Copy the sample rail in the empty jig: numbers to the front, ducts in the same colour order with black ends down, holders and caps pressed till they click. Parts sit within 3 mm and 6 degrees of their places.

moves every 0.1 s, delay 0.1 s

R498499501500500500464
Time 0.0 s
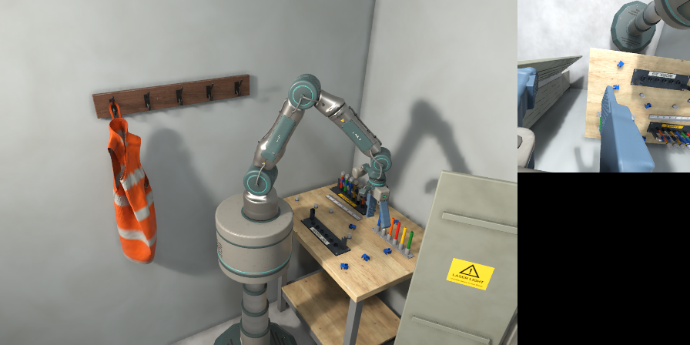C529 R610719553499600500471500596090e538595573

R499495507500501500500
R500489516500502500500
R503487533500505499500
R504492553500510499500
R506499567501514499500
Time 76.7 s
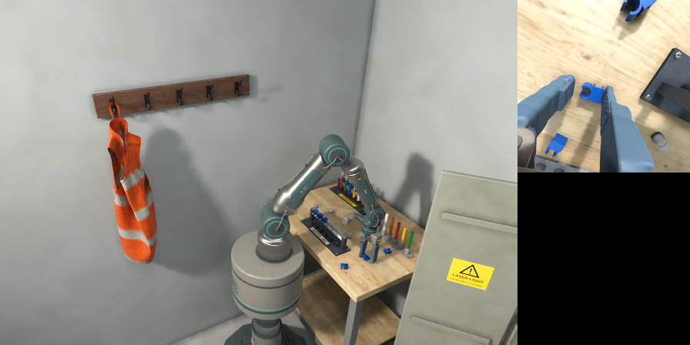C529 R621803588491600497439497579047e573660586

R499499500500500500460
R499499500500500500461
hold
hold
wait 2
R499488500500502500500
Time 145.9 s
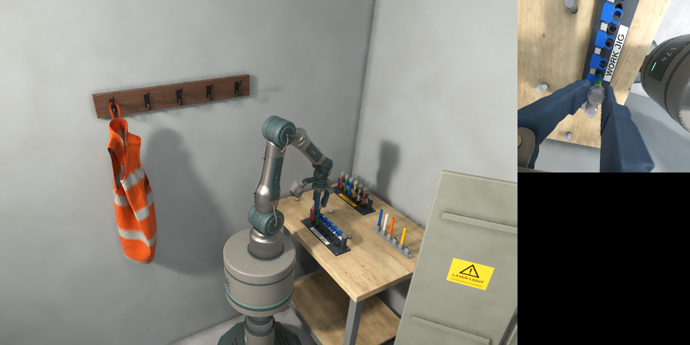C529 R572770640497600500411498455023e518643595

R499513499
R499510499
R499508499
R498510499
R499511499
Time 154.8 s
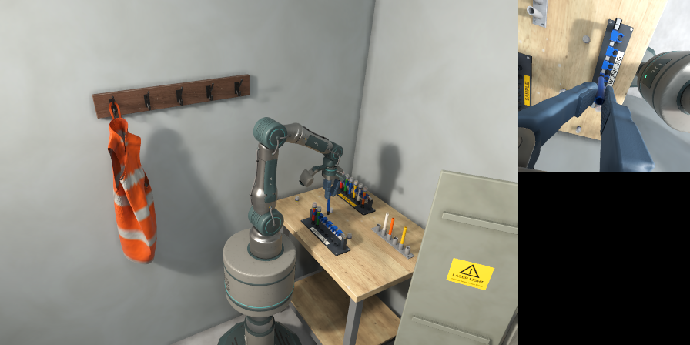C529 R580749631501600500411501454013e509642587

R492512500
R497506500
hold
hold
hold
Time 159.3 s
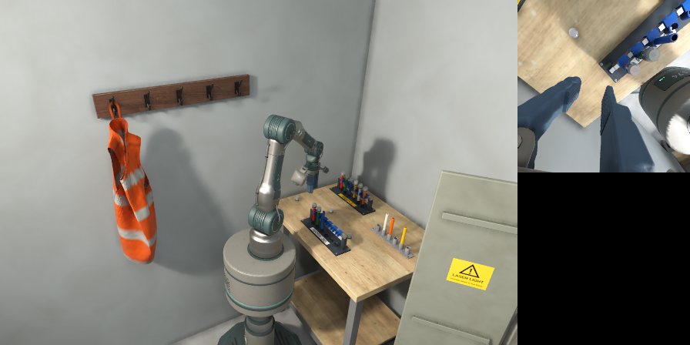C529 R565762669500600499451499413038e520645606

R482530554502476500500
R483533552502477500500
R484535549501479500500
R486538543501482500500
R488540535501485500500
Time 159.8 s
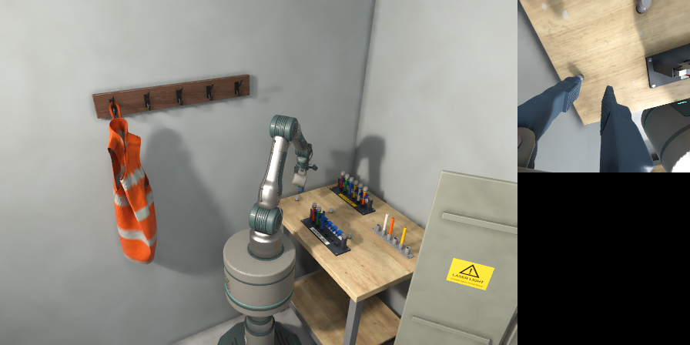C529 R557778696500600499490499401038e526654629

R492535521501491500500
R496527510
R499515502
R499506499
R499501499501500500500
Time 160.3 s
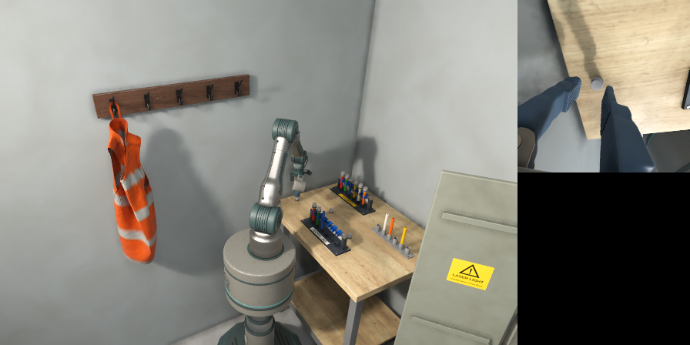C529 R553793706500600499504499400038e528663643

hold
hold
hold
R501505499
R502512499
R502517499
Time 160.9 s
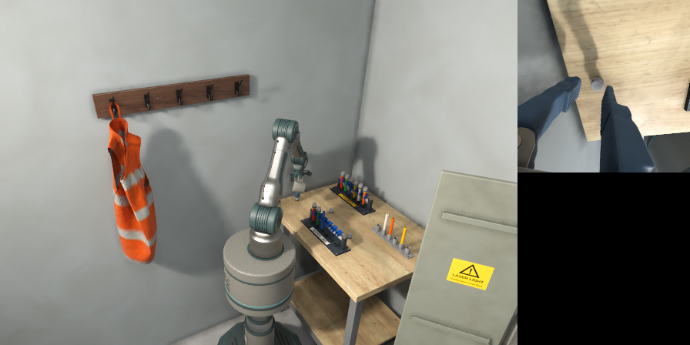C529 R553795706500600500504500400038e528663643

R501518499
R500515499
R499510499
R499504499
hold
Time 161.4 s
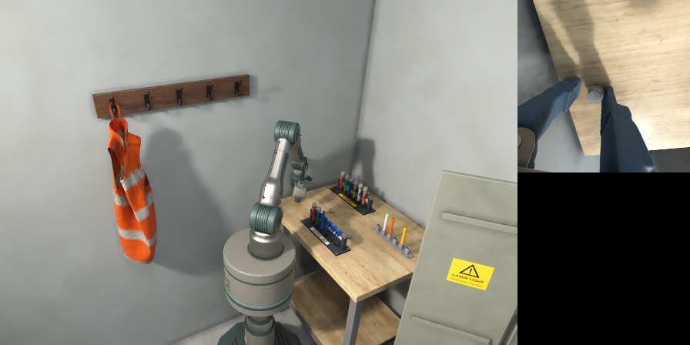C529 R554803706500600500504500400038e530667648

R500499499500500500462
hold
hold
hold
hold
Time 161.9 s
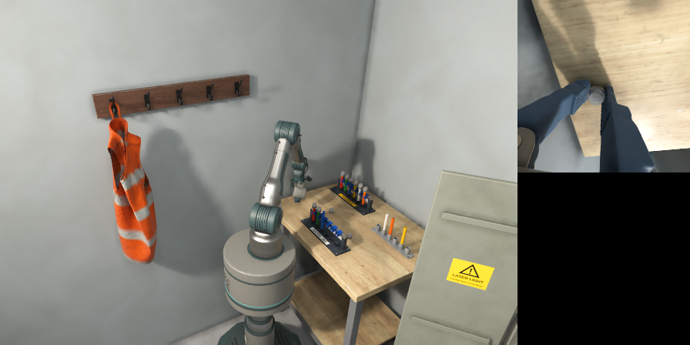C529 R554803706500600500504500400023e531667648

hold
R499488498
R500475497500502500500
R502456490501508500500
R504445481500515500500
R507442469500520500500
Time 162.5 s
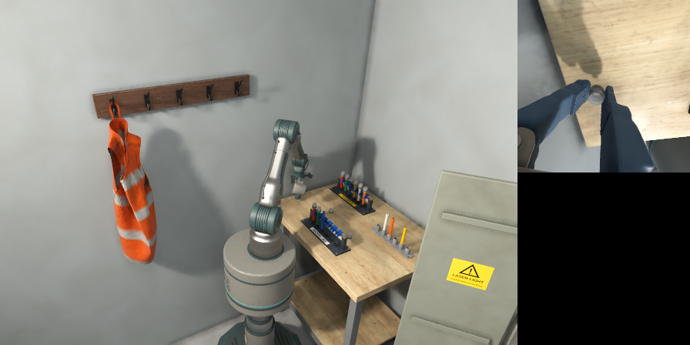C529 R554795705500600500500500400023e529663643

R510448459500522500500
R514458449500524500500
R515465444499526500500
R516472440499527501500
R517476438499527501500
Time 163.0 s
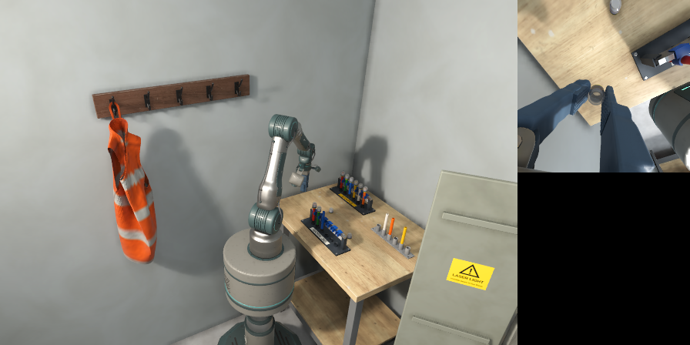C529 R560771684500600501461501408023e524649618

R517480436499527500500
R517481435498526500500
R517484435498525500500
R518488435499523500500
R517497438499520499500
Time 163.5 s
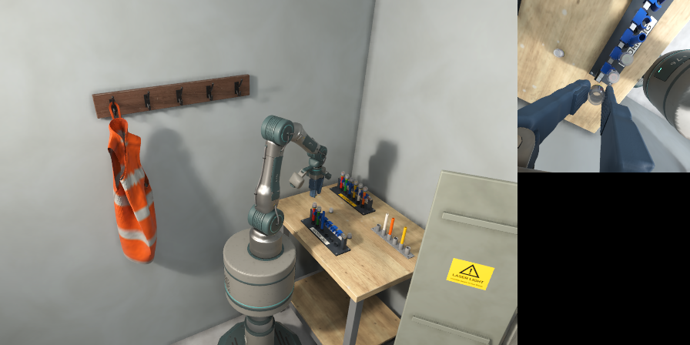C529 R569761654499600501424500435023e516643596

R515506444499516499500
R510515462498510500500
R505520481
R502516494
hold
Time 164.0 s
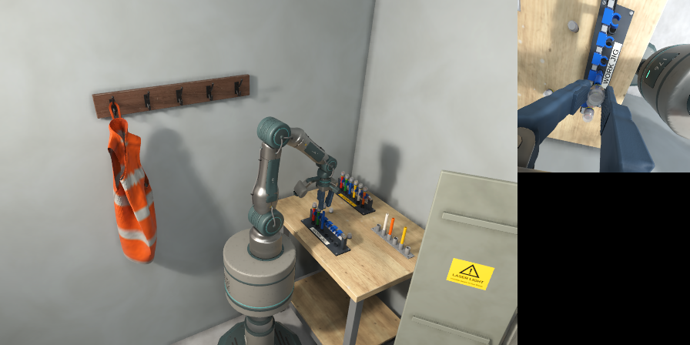C529 R576765631499600501411500455023e514642590

R499500499500500499500
hold
hold
hold
hold
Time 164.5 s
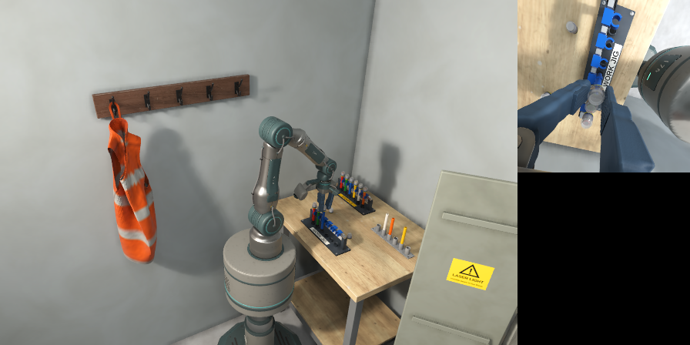C529 R576767631500600500411500454023e515642591

hold
R499502500500500501500
R500504500499500502500
R500508500
R500510500
R498513499
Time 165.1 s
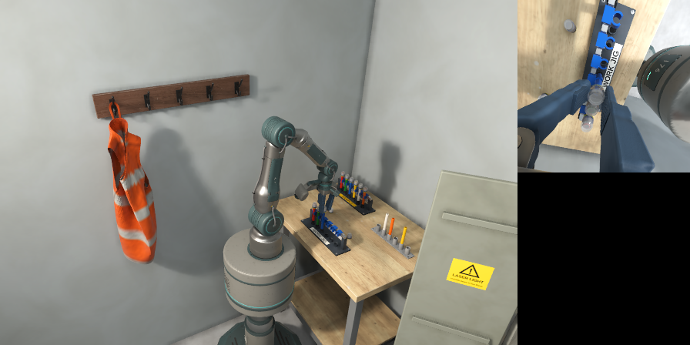C529 R576769631498600499411498455023e517642593

R499515499
R499513500
R499510500
R498508499
R499510499
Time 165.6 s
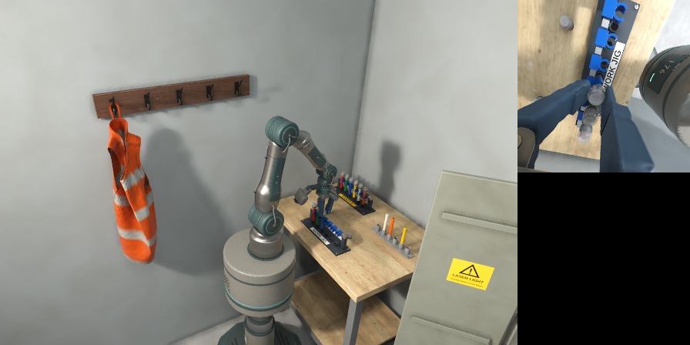C529 R576774631499600499411498454023e521643595

R499511499
hold
R498506499
R498501499
R498496499
R498492499
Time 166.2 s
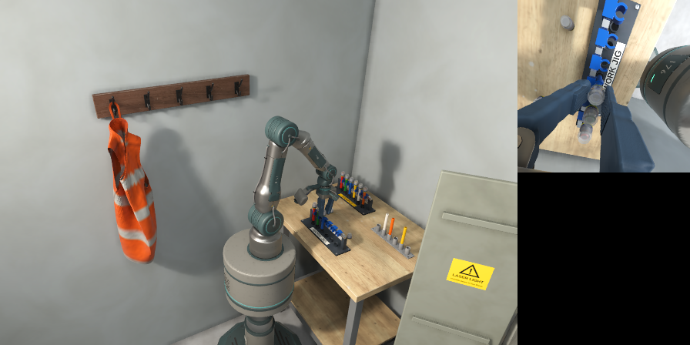C529 R577774632499600499411499454023e521643595

R498492499
R498495498
hold
R499498499
hold
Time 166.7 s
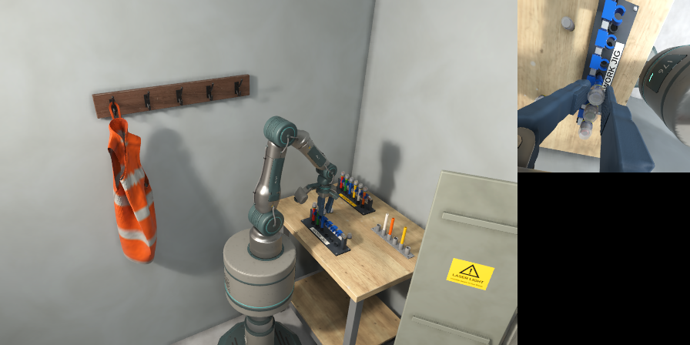C529 R576773631499600499411499454023e519643594

R499503499
R499512499
R499512499
R499502499
R498499499500500501510
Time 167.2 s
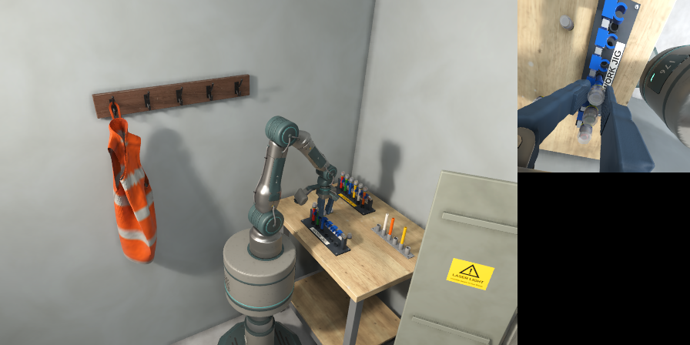C529 R576775631499600499411499454023e521643595

hold
R499499499
hold
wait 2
R498498499
R497497498
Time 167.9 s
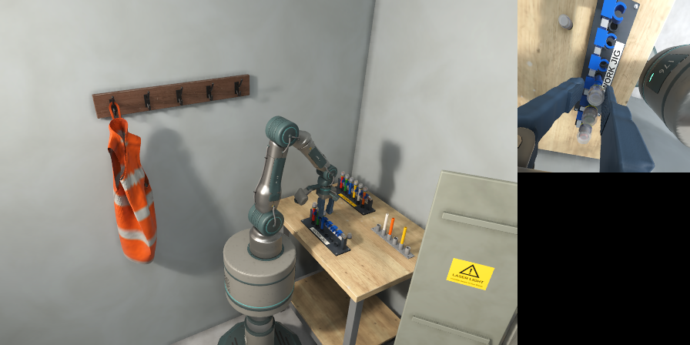C529 R576775631498600499411498454033e521643595

R497488498
R499476498500500499494
R508459497
R518450493
R536456487
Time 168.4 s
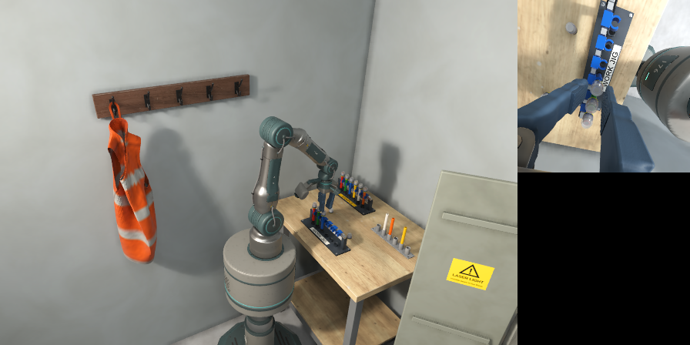C529 R578763630499600499411499454027e515642591

R551471482
R561487479
R563495477
R563501476
R563505476
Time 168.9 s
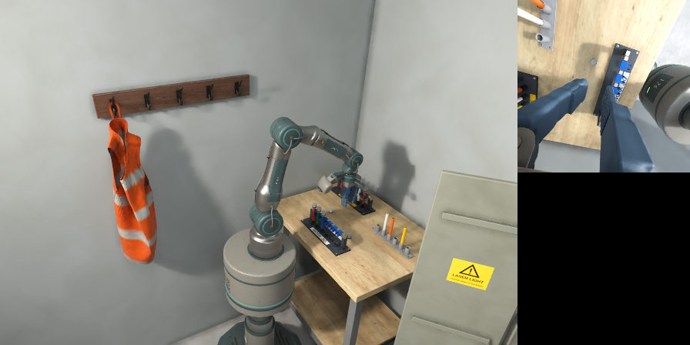C529 R605753622498600500411498454027e525644593

R564507477500500498500
R564507477
R563507477
R563508477
R563509478500501498500
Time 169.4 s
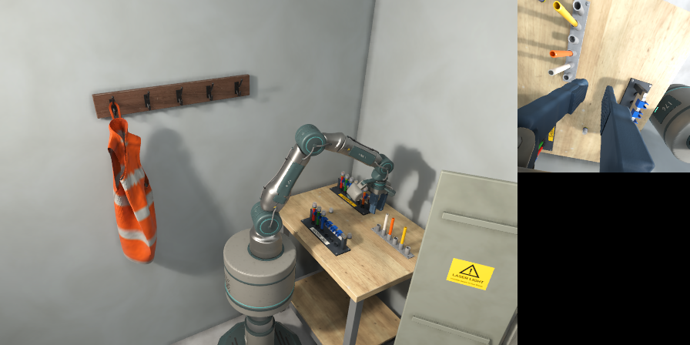C529 R637756611498600500411498454027e550652594

R562511478
R559514479
R552517481
R537519487
R521519492
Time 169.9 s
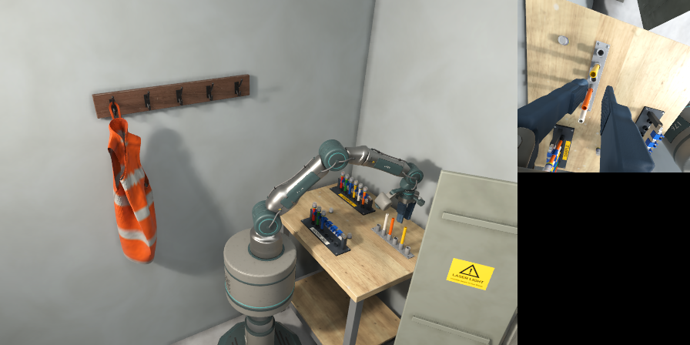C529 R666762602499600500411499455027e574668593

R507513497
R501506499
hold
hold
hold
hold
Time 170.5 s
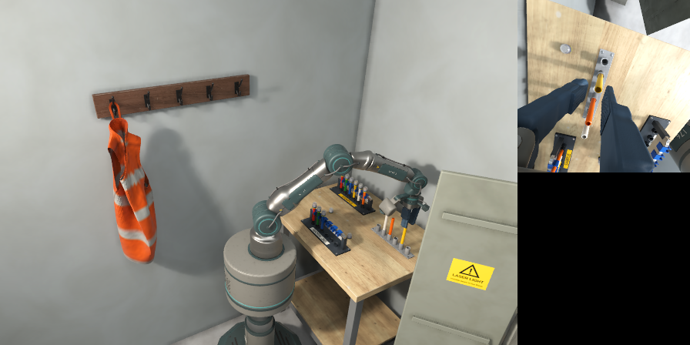C529 R669767600500600500411500455027e579673592

hold
R498499501
R498499502
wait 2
R499499500
hold
R499502500
R500508501500499499500
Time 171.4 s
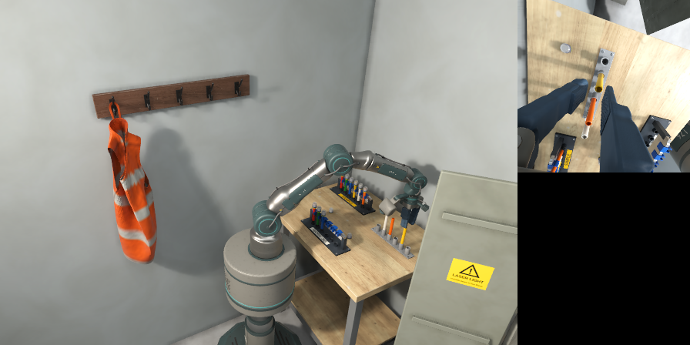C529 R669768601500600500411500455027e579673592

R500514501
R499516501
R499515500
R499511500
R499507500
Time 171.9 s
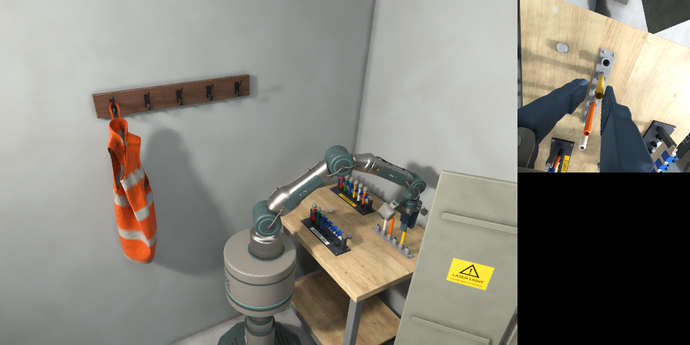C529 R670774601500600500411501454027e581675592

hold
hold
R498498501500500500482
hold
hold
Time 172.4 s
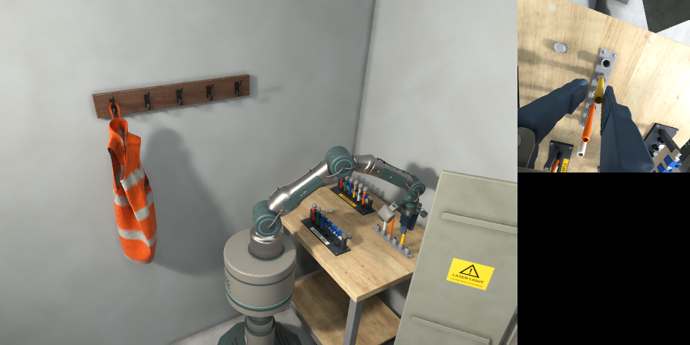C529 R670776601500600500411500454025e581676592

hold
hold
R499499500500500500496
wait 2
R499488500
R498476500
R494458501
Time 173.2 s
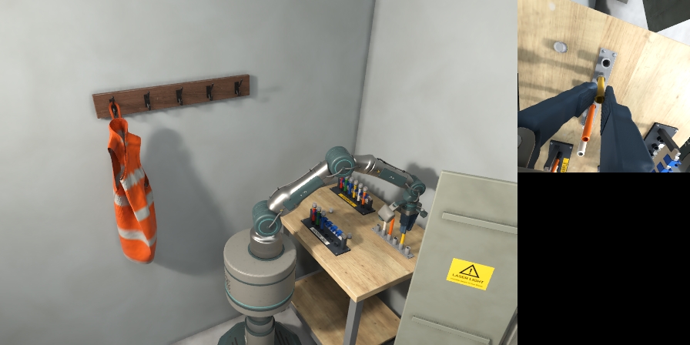C529 R670775601500600500411500454013e581676592

R488448503
R473447508
R458457512
R445470515
R440479516
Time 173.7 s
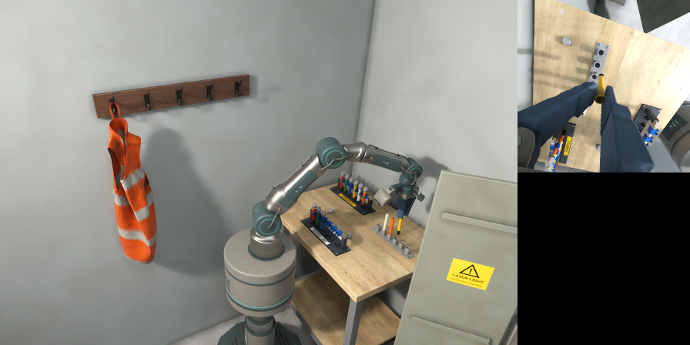C529 R660753603501600500411501454013e568663592

R438488517
R437492518
R437495517
R436496517
R436497517
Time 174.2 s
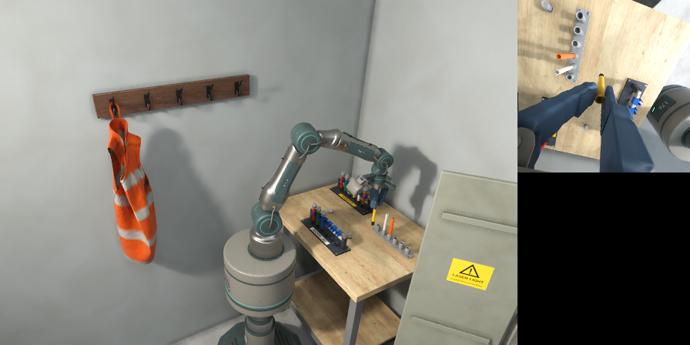C529 R630747611501600500411501454013e542649593

R436497517
R436498517
R437500517
R440505516
R447509514
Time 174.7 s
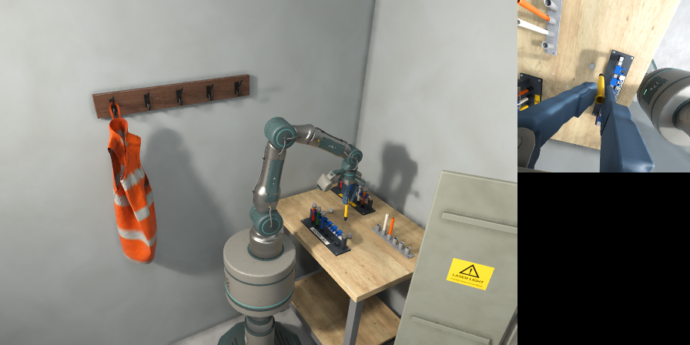C529 R598746619501600500411501454013e516642589

R463514510
R479516506
R492512502
R497505500
hold
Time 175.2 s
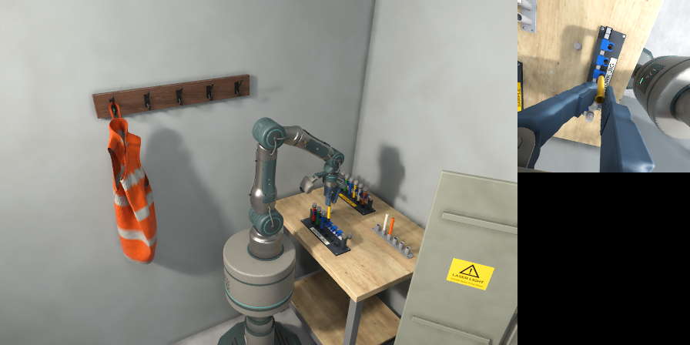C529 R582753623500600500411500454013e508642586

hold
R499499500
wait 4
R499499499
hold
hold
R500499499
hold
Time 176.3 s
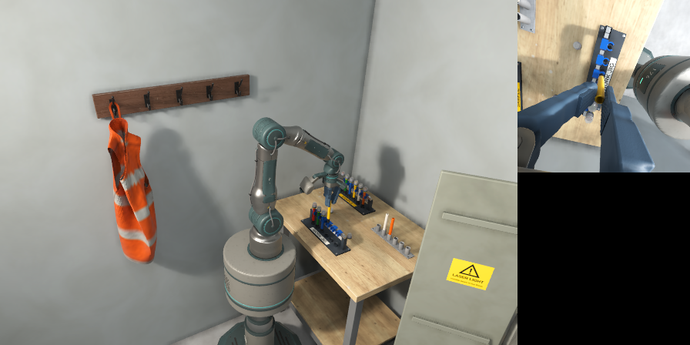C529 R582753623500600500411500454013e508642586

R499499499
hold
R499500500
R499503501500500501500
R500506501
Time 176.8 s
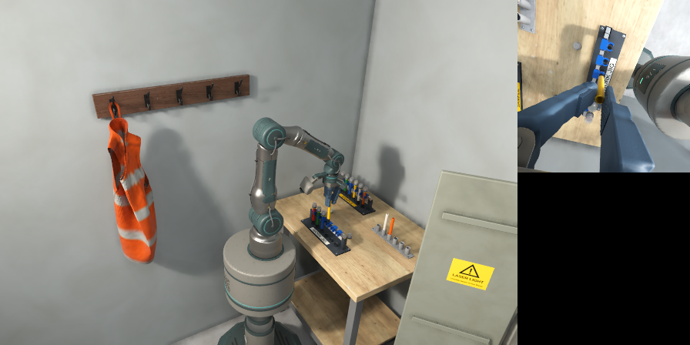C529 R582753623500600500411500454013e508642586

R499508500
R499511499
R498516499
R499522500
R499526500
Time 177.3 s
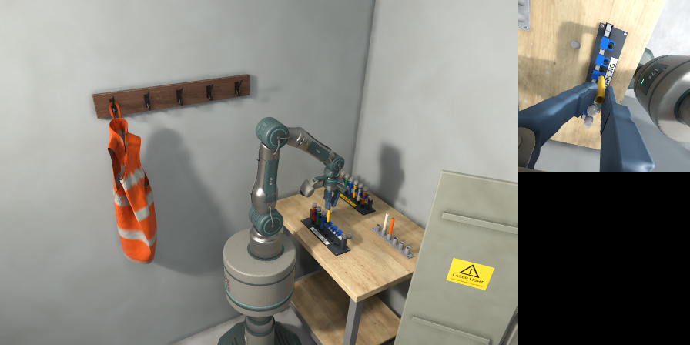C529 R582759623499600500411499454013e512642588

R499527500
R499526499
R499522499500500500500
R499516499
R500511500
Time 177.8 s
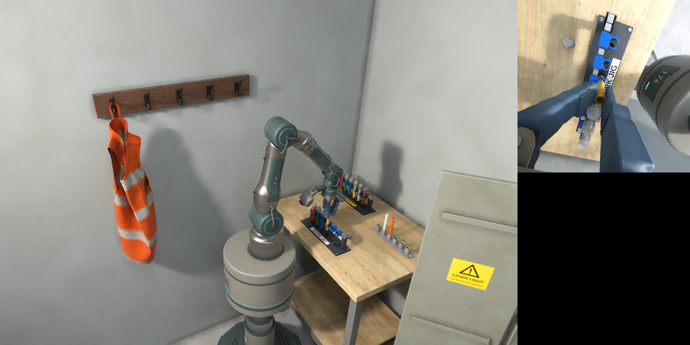C529 R582772623499600500411499454013e520643592

R499507500
R499504499
R499501499
hold
hold
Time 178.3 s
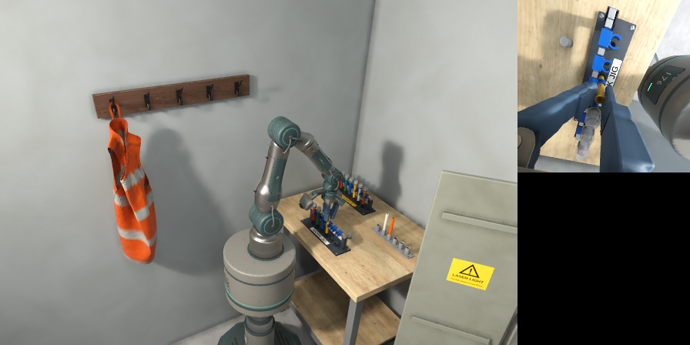C529 R582776623499600500411499454013e523643594

R499500499499500500510
hold
hold
hold
hold
hold
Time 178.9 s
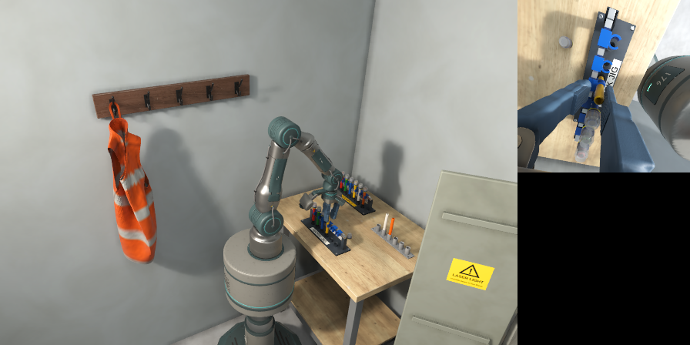C529 R582776623499600499411499454023e523643594

R498499499
R497497499
R497488499
R498477500500500500515
R502461508
R506454519500499500500
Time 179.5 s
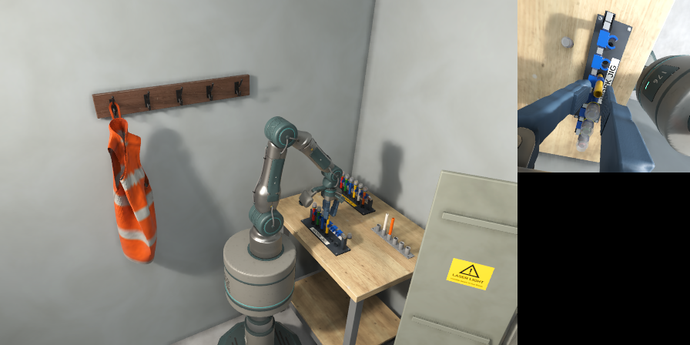C529 R581770623499600499411499454023e520643592

R512466536501494500500
R516488549501486500500
R517505552500475500500
R515512546500466500500
R512514539501461499500
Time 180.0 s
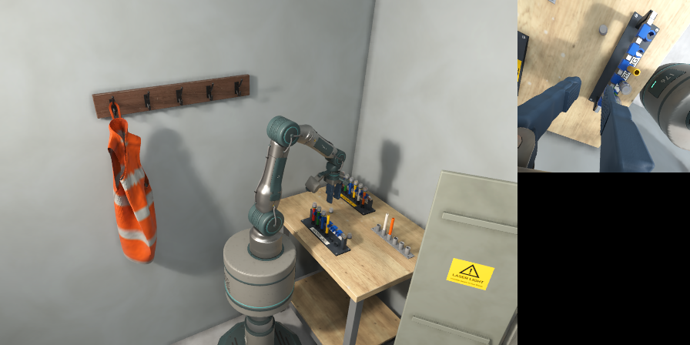C529 R588761643499600499425498434038e523644597

R511516535502459499500
R511518534501459499500
R512521535501461499500
R513528538501466499500
R513535539501473499500
